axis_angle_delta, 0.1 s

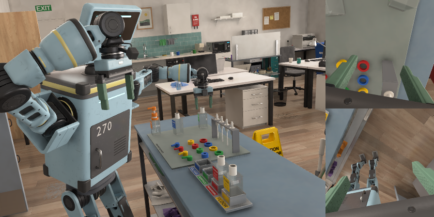R 361 -269 1335, 0 0 -100, 0 -100 0, 110. L 219 726 1043, 0 -1 -100, 80 60 -1, 76. Base. Camera 886 -922 1515, -49 84 -25, 87 48 -9

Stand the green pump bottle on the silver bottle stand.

right position: 0.0 0.0 0.0
left position: -2.5 4.9 -0.1; rotation: 0.53 0.31 -0.79 1.2
base: 0.0 0.0 0.0
